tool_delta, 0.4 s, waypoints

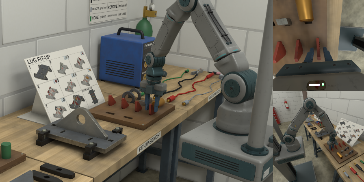R 110 650 1928, 0 100 0, 89 0 -46, 33. Base. Camera 1524, 2 29 96, 100 -6 0

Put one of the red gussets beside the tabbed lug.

R500500500500500500467
